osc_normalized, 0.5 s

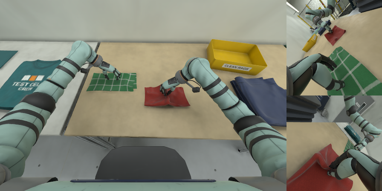R 442 -122 40, 0 0 -100, 0 100 0, 0, tips 13 30 105, 18 42 105, 4 42 105. L 555 182 37, 0 0 -100, 0 100 0, 42, tips 13 -12 105, 18 -67 105, 3 -67 105. Base. Head 0 52. Camera 120 0 529, 54 0 -84, 0 -100 0

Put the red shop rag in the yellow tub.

[0.002, -0.003, 0.210, 0.000, 0.000, 0.000, 1.00, 0.000, 0.000, 0.000, 0.000, 0.000, 0.000, 0.000, 0.000, 0.000, 0.000, 0.000, 0.000, 0.000, 0.000, 0.000, -0.05, 0.000, 0.000, 0.000, 0.000, 0.000, 0.000, 0.000, 0.000, 0.000, 0.000, 0.000, 0.000, 0.000, 0.000]
